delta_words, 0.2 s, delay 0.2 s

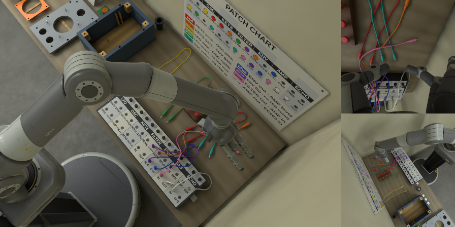R 162 1072 245, 8 98 -16, 73 -17 -66, 39, tips 0 -33 158, 30 125 157, 0 29 161, -30 125 157. Base. Camera 1184, -2 95 32, 100 2 0

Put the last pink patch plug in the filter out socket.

R right 16 down 13 near 1 tipnear 6 ccw 27 tipleft 1 close 17t500508500i500500500m500489500r500500499 B500500500
